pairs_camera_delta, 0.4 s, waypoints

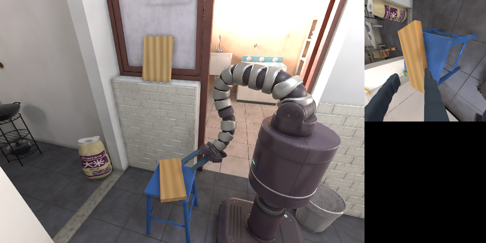R 64 305 1081, -67 69 26, 72 54 43, 78. Camera 1319, -1 -88 -48

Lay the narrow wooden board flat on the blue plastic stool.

position x=+32 y=-52 z=-24 rotation rx=-0.2 ry=+1.0 rz=-2.8
